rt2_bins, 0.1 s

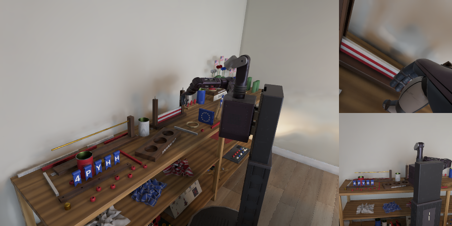R 456 -304 171, 0 8 -100, 90 -43 -4, 24, tips 13 21 104, 18 58 106, 4 58 105, -10 58 102, -23 59 92. Base. Camera -58 1134 701, 38 -85 -37, -91 -41 3

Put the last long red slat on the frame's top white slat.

0 128 127 128 128 128 128 176 128 128 128 128 128 128 128 128 128 128 128 128 128 128 128 128 130 128
